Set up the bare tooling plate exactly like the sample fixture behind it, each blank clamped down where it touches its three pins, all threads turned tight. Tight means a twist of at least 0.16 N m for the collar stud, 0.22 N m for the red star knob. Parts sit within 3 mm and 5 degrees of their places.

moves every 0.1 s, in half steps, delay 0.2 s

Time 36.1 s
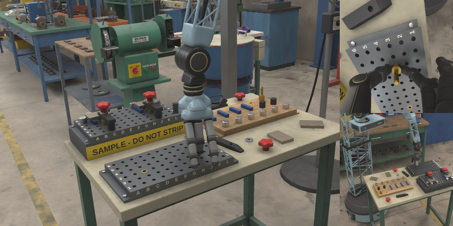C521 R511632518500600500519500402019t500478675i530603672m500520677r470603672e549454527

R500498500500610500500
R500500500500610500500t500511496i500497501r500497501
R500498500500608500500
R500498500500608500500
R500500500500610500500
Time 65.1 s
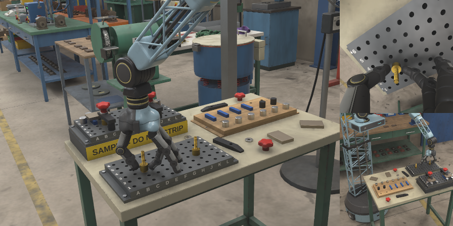C521 R472632495500600500600500495027t500473676i530600675m500524678r470598676e547489448

R502500502500408500500i500506495r500514490
R500498502500400500500i500514488e471416615
R500498500500402500500r500508493
R490492501500394502500r500505496
R494494499500396502500r500504497
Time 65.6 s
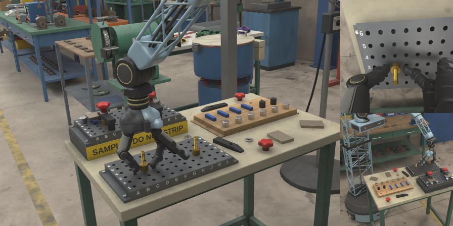C521 R473633495501600500589499545030t500472676i530611668m500526678r470619662e544483455

R502500496500402500500i500509492
R500498498500402500500i500508493
R501500504500400498500i500505496
R504500502500398498500i500502498
R500500498498396500500
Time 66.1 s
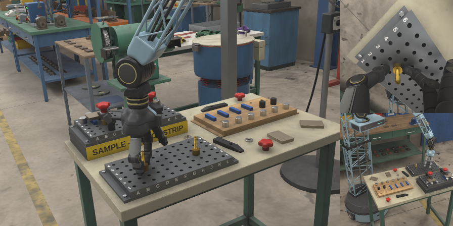C521 R472632495499600501516499599031t500472676i530623659m500526678r470624658e541473473

R500500500498396500500
R501498504500394500500
R502500502500392500500
R500500500500392500500
R500500502500392500500
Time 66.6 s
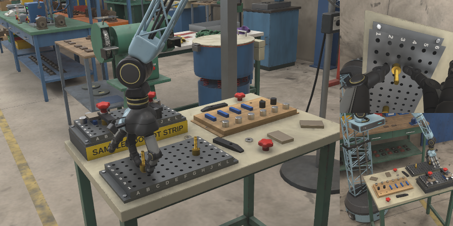C521 R472632495500600500436500577031t500472676i530625657m500526678r470623658e541470485

R502500500500390500500
R502500500500390498500
R500500500500390498500
R500500502500390500500
R502500502500392500500
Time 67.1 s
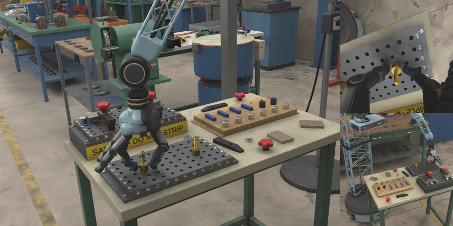C521 R472632495500600500403500477031t500472676i530625657m500526678r470623658e541470497

R502500500500394500500
R500500500500396500500
R500500500500396500500
R500498502498396500500
R500498500498398500500
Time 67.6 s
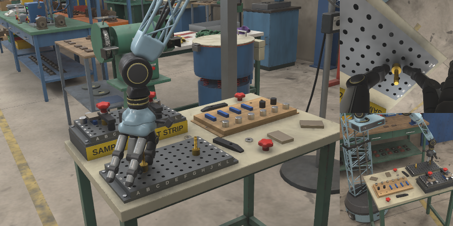C521 R472632495500600501457500410031t500472676i530625657m500526678r470623658e542471509

R502500502500400500500
R502502500500402500500
R500500500500404500500
R500500500500406500500
R502500500500404500500
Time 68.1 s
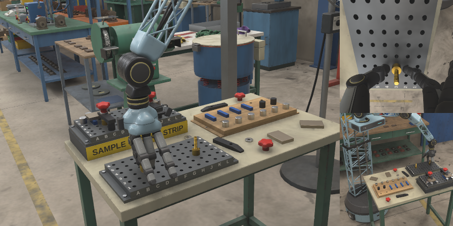C521 R472632495500600500555500416031t500472676i530625657m500526678r470623658e543475521

R502502498500402500500e514534552
R502502500500400500500e522558577
R502502502498414500500e526568582
R498498504498452502500
R498500500500486502500e506514517
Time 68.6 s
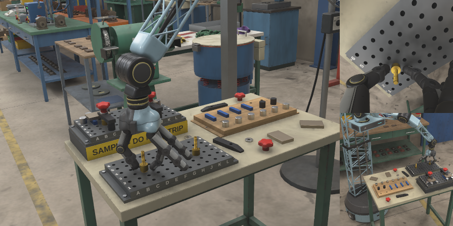C521 R472632495501600501600500490031t500472676i530625657m500526678r470623658e547484534

hold
hold
R502498502500500500500t500502500m500498500
Rt500505500m500495500
hold
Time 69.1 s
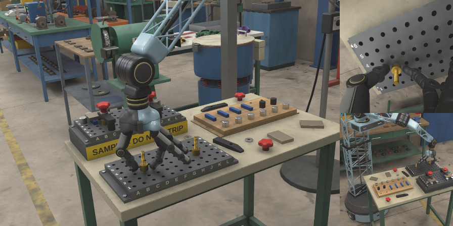C521 R472632495500600500599500512031t500472676i530625657m500526678r470623658e549489540

Rt500504500m500496500
R500500500t500502499i500499501m500497499r500501499
Rt500505498i500494505m500492497r500498502
Rt500509496i500493506m500485494r500494505
Rt500510496i500493506r500491507
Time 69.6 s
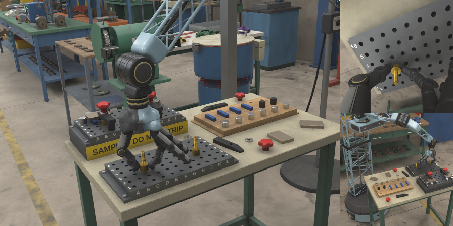C521 R472632495500600500599500512022t500476676i530625657m500521678r470623659e549489540

R500498500500516500500t500511497i500492506m500485495r500490507
R500498498500552500500i500492506r500493505
R500498498500584500500i500492506
R500498500500598500500i500492505r500501499e470426405
R500498500500598500500i500492505m500484494r500502499e468422391
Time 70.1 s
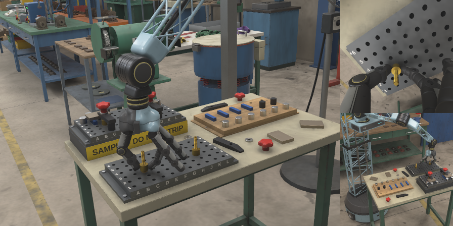C521 R472632495500600500599500488020t500477675i530613666m500520677r470607671e549488539

R498498500502604500500i500493504
R498498500500602500500i500493504
R500498502500596500500
R500498502500598500500i500495503m500485494
R500498500500600500500
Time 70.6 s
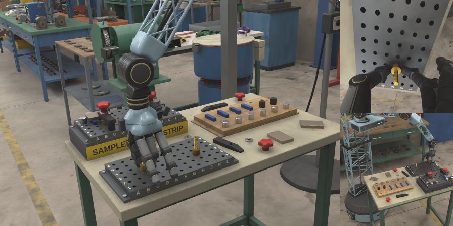C521 R472632495500600500553500415019t500477676i530602673m500520677r470607671e544476521

R500498500500602500500
R500498502500604498500
R498498500500606498500
R500498500500606500500
R500498502502606500500
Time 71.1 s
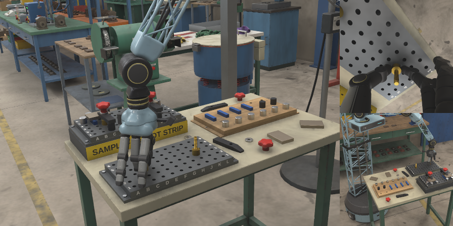C521 R472632495500600500463500407019t500477676i530599675m500520677r470607671e542472511

R500498502502608500500
R500498502500610500500
R500498502500610500500
R500498502500610500500
R500498500500610500500
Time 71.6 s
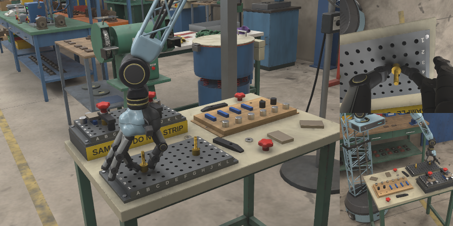C521 R472632495500600500402500480019t500477676i530599675m500520677r470607671e541470499

R500498500500610500500
R502498500500610500500
R502498500502608500500
R502498500502606500500
R500498500500604500500
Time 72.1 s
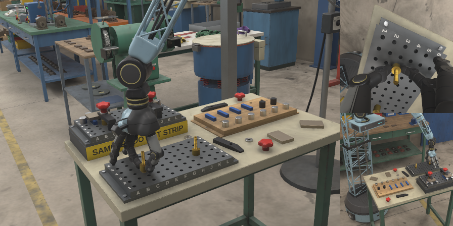C521 R472632495500600500430500572019t500477676i530599675m500520677r470607671e540471487

R500498500500604500500
R500498500500602500500
R502498500500602500500
R502498500500600500500e506514452
R500498498500596500500m500486495
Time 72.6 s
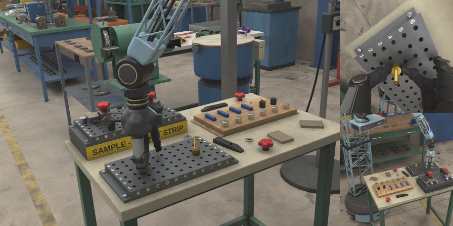C521 R472632496500600500518500598020t500477676i530599675m500520677r470607671e541473475

R500498498500594500500
R500498500500596500500
R502500500500596500500e508524455
R502500500500598500500e515544427
R502500498502594500500t500509496m500486495e521558414
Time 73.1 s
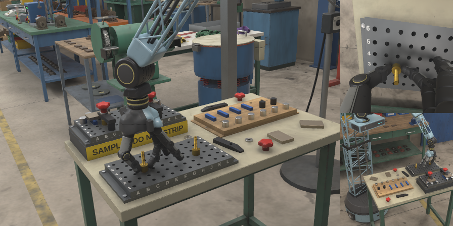C521 R472632496500600500588500548020t500478676i530599675m500520677r470607671e542477465

R500498498502562500500e518546436
R500498498500524500500m500487495
Rm500486495
hold
Rm500485494
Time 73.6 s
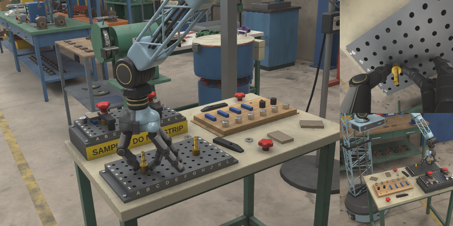C521 R472632496500600500600500495019t500478675i530599675m500520677r470607671e546487450

hold
Rt500505498m500491497
Rt500501500m500499500r500501500
Rt500499500m500501500
hold
Rt500499500m500501500
Rt500499500r500499501
